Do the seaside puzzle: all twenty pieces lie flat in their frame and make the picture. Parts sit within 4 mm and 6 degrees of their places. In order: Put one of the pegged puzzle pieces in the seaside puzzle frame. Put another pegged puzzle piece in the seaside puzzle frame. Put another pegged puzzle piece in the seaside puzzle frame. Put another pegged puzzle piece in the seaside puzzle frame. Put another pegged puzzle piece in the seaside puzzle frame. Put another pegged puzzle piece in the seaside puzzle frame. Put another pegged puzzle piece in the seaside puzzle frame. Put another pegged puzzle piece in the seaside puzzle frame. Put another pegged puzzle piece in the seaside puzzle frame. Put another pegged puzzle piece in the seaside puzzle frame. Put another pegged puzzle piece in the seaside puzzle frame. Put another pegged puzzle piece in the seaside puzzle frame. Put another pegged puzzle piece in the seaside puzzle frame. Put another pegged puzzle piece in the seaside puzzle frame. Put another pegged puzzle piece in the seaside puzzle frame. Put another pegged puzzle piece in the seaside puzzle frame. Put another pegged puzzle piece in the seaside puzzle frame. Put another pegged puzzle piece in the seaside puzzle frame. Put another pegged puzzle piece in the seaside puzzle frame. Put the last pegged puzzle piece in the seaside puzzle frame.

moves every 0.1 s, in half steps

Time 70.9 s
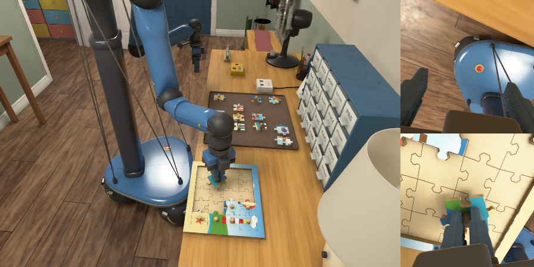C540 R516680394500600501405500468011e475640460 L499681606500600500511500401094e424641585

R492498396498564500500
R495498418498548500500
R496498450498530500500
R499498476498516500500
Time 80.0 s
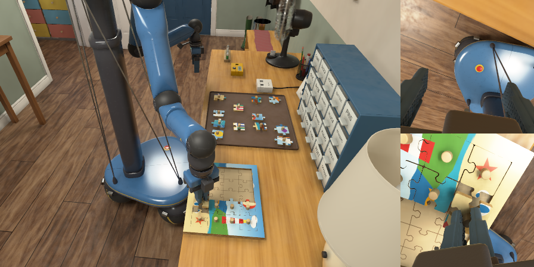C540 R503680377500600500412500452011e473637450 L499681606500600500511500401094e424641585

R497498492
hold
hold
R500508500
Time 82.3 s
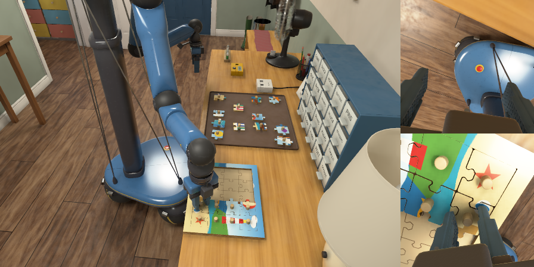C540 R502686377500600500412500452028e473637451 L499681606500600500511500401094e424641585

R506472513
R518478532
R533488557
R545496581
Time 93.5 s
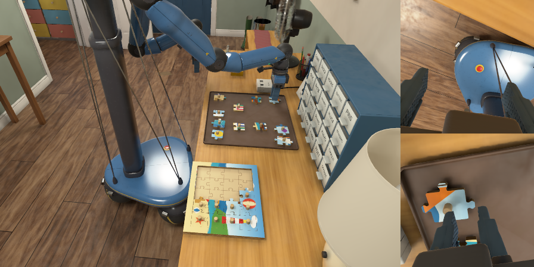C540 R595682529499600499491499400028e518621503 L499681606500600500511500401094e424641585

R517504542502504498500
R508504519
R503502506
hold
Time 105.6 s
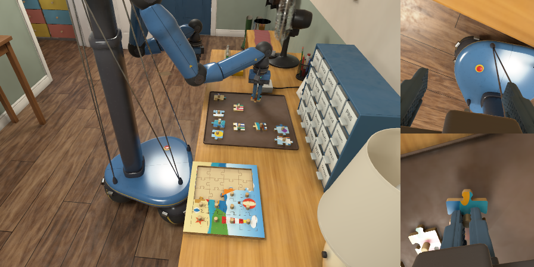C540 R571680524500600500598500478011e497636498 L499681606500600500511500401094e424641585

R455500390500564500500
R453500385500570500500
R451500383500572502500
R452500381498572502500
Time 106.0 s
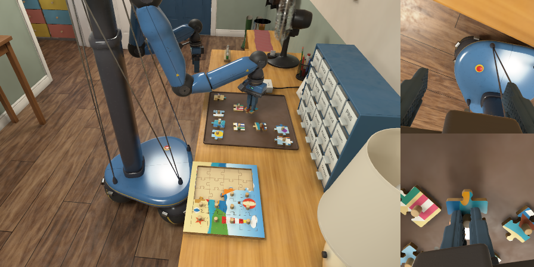C540 R561680500501600501574500433011e484641488 L499681606500600500511500401094e424641585

R452500381498572502500
R453502383498572500500
R450502381498572500500
R450500381498572500500
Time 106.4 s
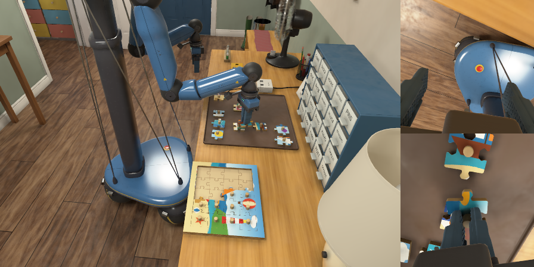C540 R550680473500600500528500404011e474644483 L499681606500600500511500401094e424641585

R452500381500572500500
R452500381500572502500
R452500381498572502500
R452500379498572500500
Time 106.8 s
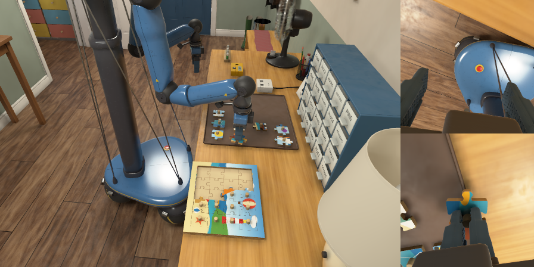C540 R541680451500600501480501402011e470644479 L499681606500600500511500401094e424641585

R452500379498572500500
R452500379498572502500
R454500380498570502500
R454500380498570500500
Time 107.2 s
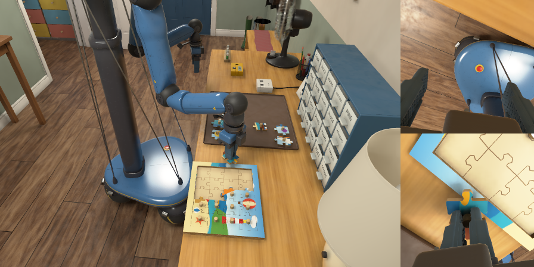C540 R529680421500600501427501432011e472643473 L499681606500600500511500401094e424641585

R452500381498572500500
R453500383498570502500
R460500394498562502500
R468498411498552500500
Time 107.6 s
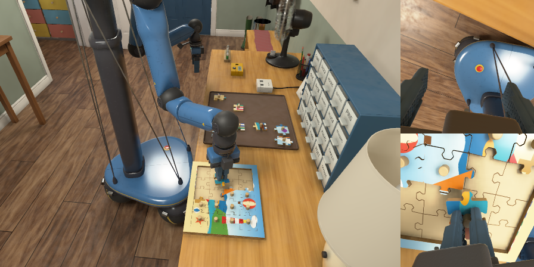C540 R519680397500600501403500477011e476640461 L499681606500600500511500401094e424641585

R477498438498536500500
R488498467498518500500
R494500487498508500500
hold
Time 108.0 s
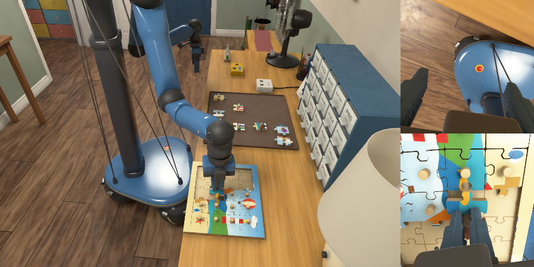C540 R516680388500600500400500495011e476638456 L499681606500600500511500401094e424641585

hold
hold
R502506500
R502514500
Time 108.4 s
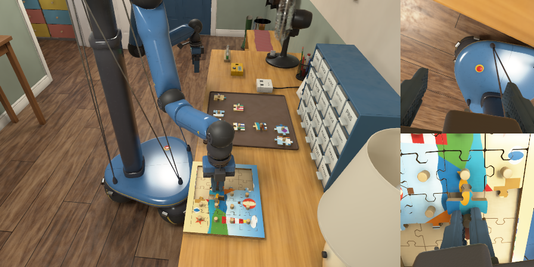C540 R516681388500600500400500495011e476638456 L499681606500600500511500401094e424641585

R500520500
R500520500
R500518500
R500516500
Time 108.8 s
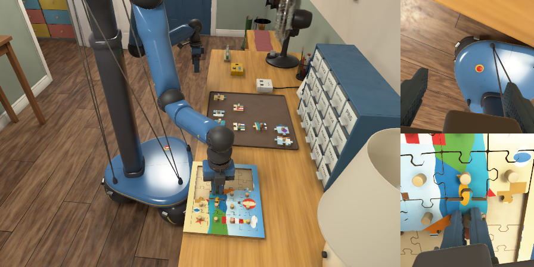C540 R516685388500600500400500495011e476639456 L499681606500600500511500401094e424641585

R500512500
R500508500
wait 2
R500500500500500500517
hold
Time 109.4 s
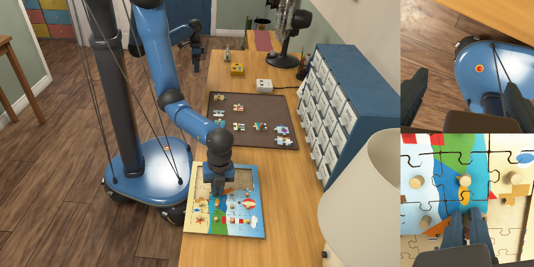C540 R516687388500600500400500495011e476639457 L499681606500600500511500401094e424641585

hold
hold
hold
hold
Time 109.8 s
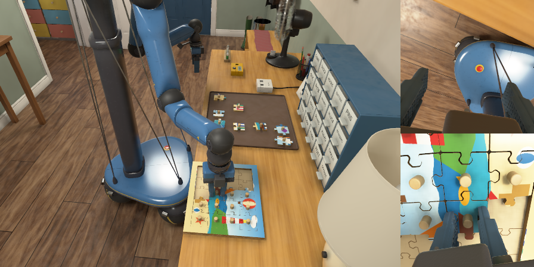C540 R516687388500600500400500495028e476639457 L499681606500600500511500401094e424641585

hold
R498492500
R498482502
R501474510
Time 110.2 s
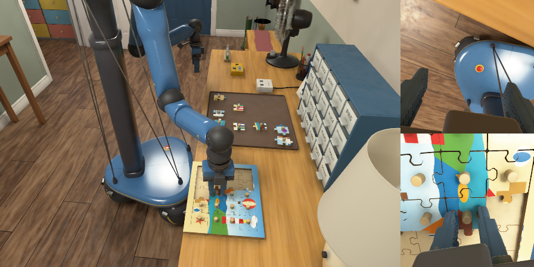C540 R516684388500600499400500495028e476639457 L499681606500600500511500401094e424641585

R502472522500496500500
R504482550502490500500
R507494580502486500500
R510500606500480500500
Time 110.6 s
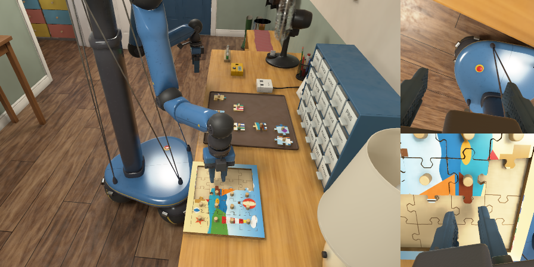C540 R517681402500600500401500487028e474641463 L499681606500600500511500401094e424641585

R510500622500476500500
R510500628500476500500
R511500630500476500500
R511502632502476500500
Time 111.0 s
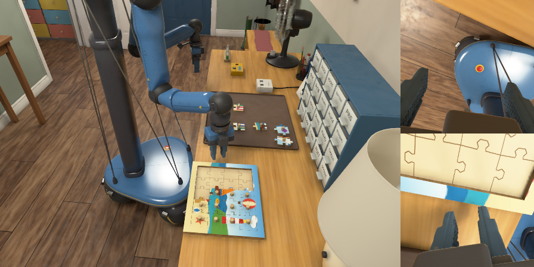C540 R519681426500600499404500471028e464645480 L499681606500600500511500401094e424641585

R511502632502476500500
R511500632502476500500
R511500632502476500500
R511502632502476500500
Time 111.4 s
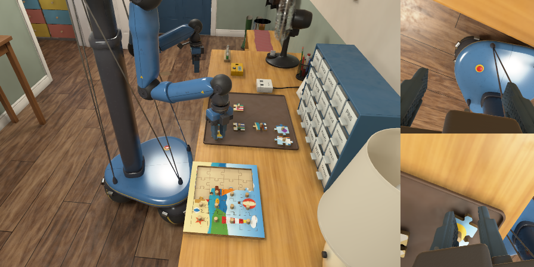C540 R521681459500600499413499452028e452644488 L499681606500600500511500401094e424641585

R511502632502476500500
R513500631502476500500
R513500631502476500500
R511500632504474500500
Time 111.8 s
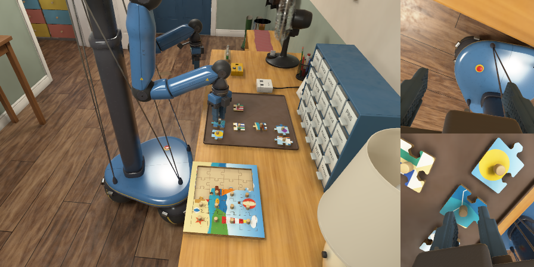C540 R524681487500600499423499436028e447644484 L499681606500600500511500401094e424641585

R513500633504474500500
R513500633502476500500
R513500633502476500500
R513500629502476502500
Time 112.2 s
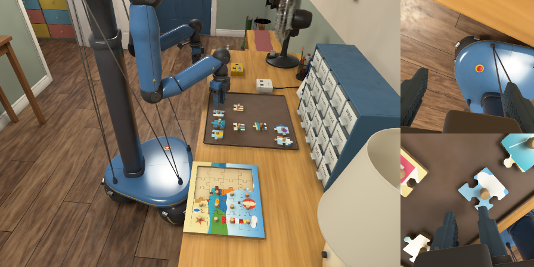C540 R526681516500600499437499423028e455645483 L499681606500600500511500401094e424641585

R512500625502478502500
R510502608504482500500
R507504584504486500500
R506506552502490500500
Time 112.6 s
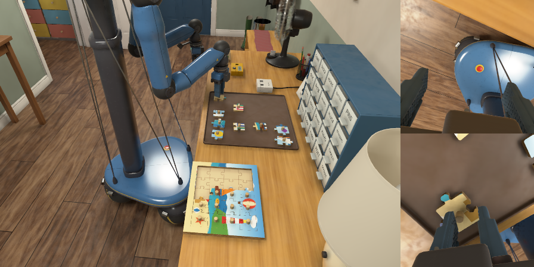C540 R528682537500600499447500415028e466644489 L499681606500600500511500401094e424641585

R505504526
hold
R500500502
hold
hold
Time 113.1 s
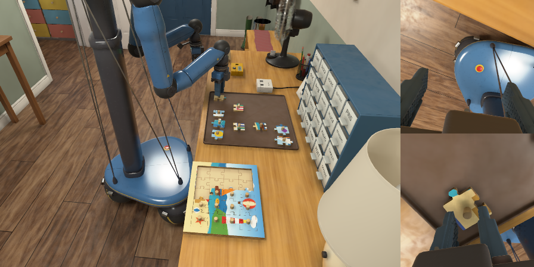C540 R528682539500600500448500415028e468644491 L499681606500600500511500401094e424641585

R500508500
R500514500
R500518500
R500518500
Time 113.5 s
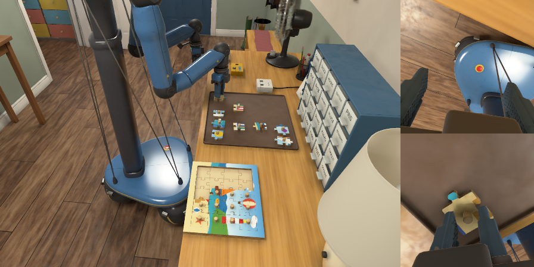C540 R528686539500600500448500415028e467644490 L499681606500600500511500401094e424641585

R498514500
R498508500500498500472
hold
R500500500500500500500
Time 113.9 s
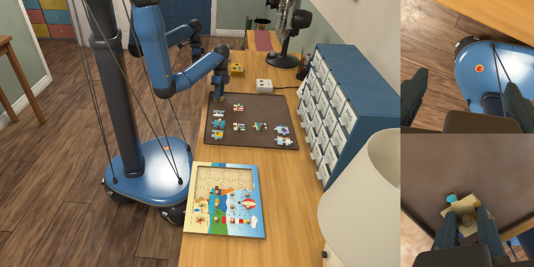C540 R528687539500600500449500414018e467644490 L499681606500600500511500401094e424641585

hold
hold
hold
hold
R500492500
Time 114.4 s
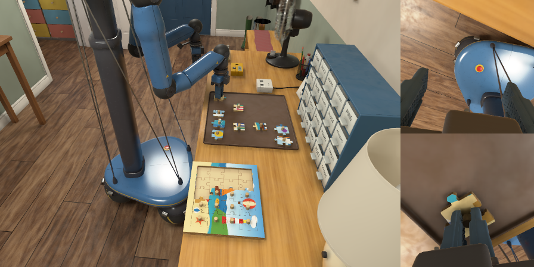C540 R528687539500600500448500414011e467644490 L499681606500600500511500401094e424641585

R500482500
R502470496
R501464488
R498472468
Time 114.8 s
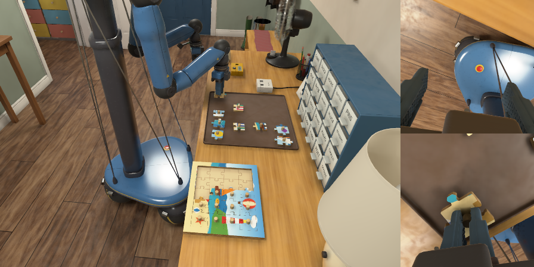C540 R528681537500600500448500414011e467644490 L499681606500600500511500401094e424641585

R498488444
R498496414
R498498392
R495500382
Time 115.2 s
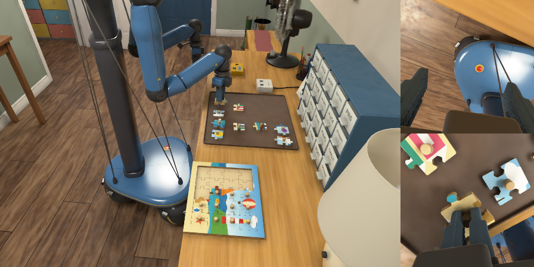C540 R528680517500600501448501414011e460645485 L499681606500600500511500401094e424641585

R492500378
R492500376
R490500376
R488500377
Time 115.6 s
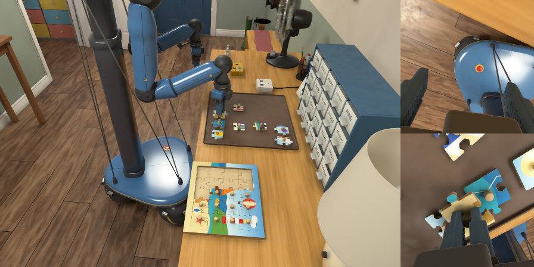C540 R525680490500600501448501414011e450644483 L499681606500600500511500401094e424641585

R486502375
R484502375498498500500
R484500375
R482498377
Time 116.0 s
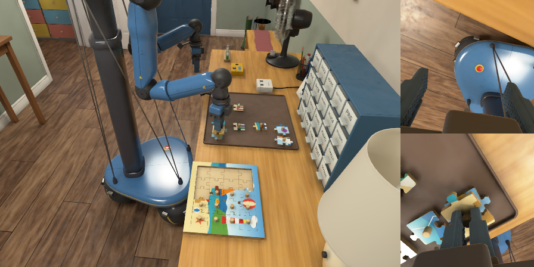C540 R522680463500600502449502414011e449644488 L499681606500600500511500401094e424641585

R480500377496500500500
R478500378
R476500376
R474500376
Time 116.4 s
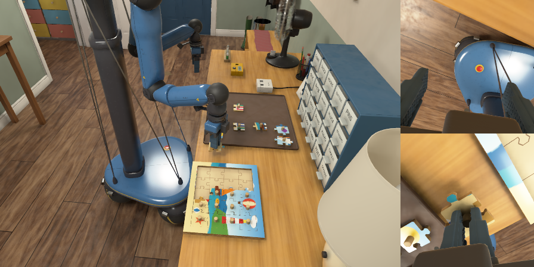C540 R517680436501600501449501414011e457645486 L499681606500600500511500401094e424641585

R472500376
R470498377
R468498379
R468500379
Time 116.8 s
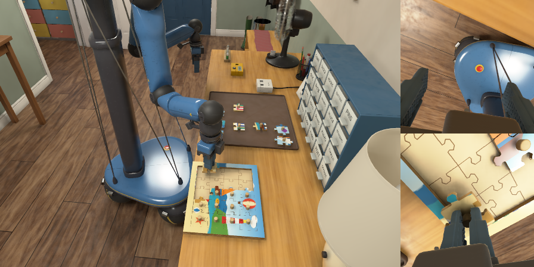C540 R510680410501600501449501414011e466644475 L499681606500600500511500401094e424641585

R469500385498498502500
R471498403
R478498426
R487498453
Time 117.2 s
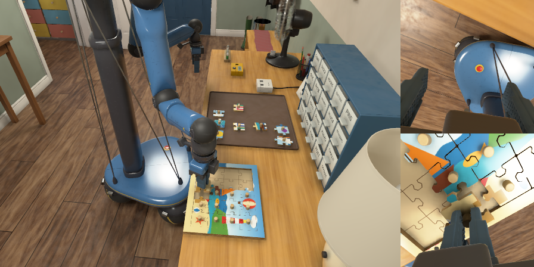C540 R504680392500600501450501414011e471641461 L499681606500600500511500401094e424641585

R493498477
R497498492
hold
hold
hold
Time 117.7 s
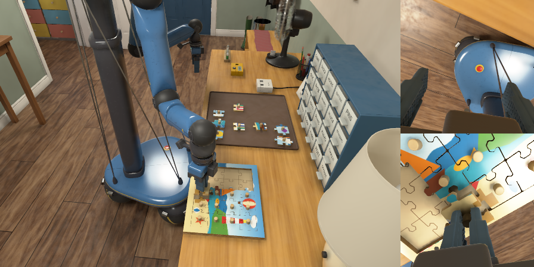C540 R503680389500600500450500413011e471640459 L499681606500600500511500401094e424641585

R502508500
R500516500
R500520500
R500520500
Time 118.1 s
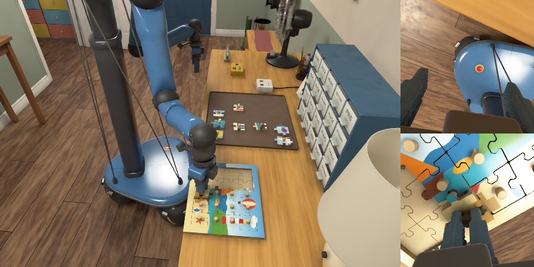C540 R504683389500600500450500413011e471641460 L499681606500600500511500401094e424641585

R500518502
R500514500
R500512500
R500508500
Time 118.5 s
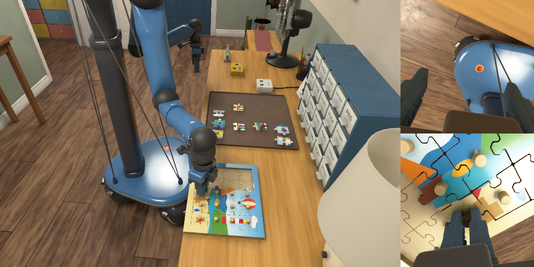C540 R504687389500600500450500413011e471641460 L499681606500600500511500401094e424641585

R500504500
hold
hold
R500500500500500500517
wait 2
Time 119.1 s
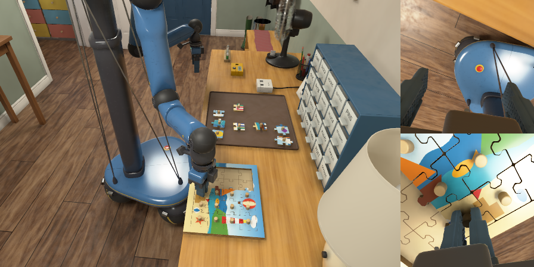C540 R504687389500600500450500413017e471641461 L499681606500600500511500401094e424641585

hold
hold
hold
R500496500
R500488500
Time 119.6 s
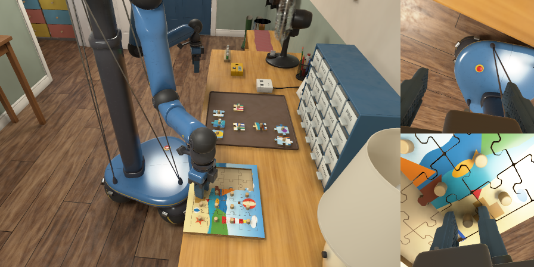C540 R504687389500600500450500413028e471641460 L499681606500600500511500401094e424641585

R501480506
R504472514
R512476533
R521488558
